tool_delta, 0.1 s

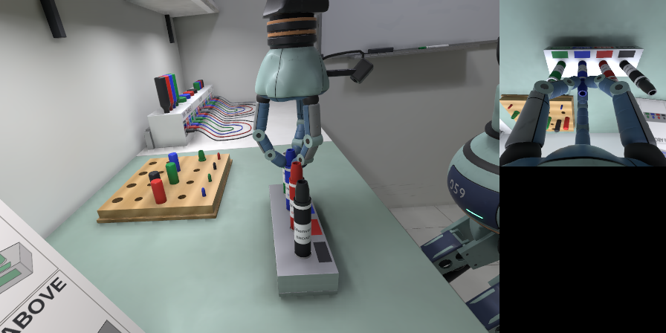R 49 153 356, -2 100 0, -53 -1 -85, 10, tips 0 -13 146, 11 6 145, -13 7 145. Base. Camera 277, -4 41 91, 100 9 0

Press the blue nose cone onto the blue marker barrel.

R501500501501501500490t500504498i493496497m506497498 B500500500
